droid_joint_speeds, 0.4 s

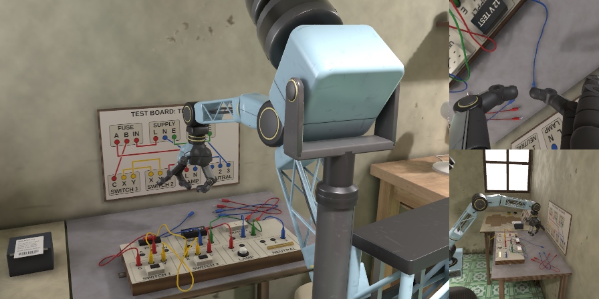R joints 10 31 11 72 -3 74 -34, 829 -35 958, 7 5 -100, 83 55 9, 20, tips 0 -23 158, 30 121 161, 0 20 160, -30 124 157. Torso joints 238. Camera -469 645 1519, 82 -51 -27, -53 -85 0

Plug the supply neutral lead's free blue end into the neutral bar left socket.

[0.01, 0.37, -0.01, -0.37, -0.01, -0.02, -0.08, 0.87, 0.000, 0.000, 0.000, 0.000, 0.000, 0.002, 0.000, 0.000, 0.000, 0.000, 0.000, 0.000, 0.000]
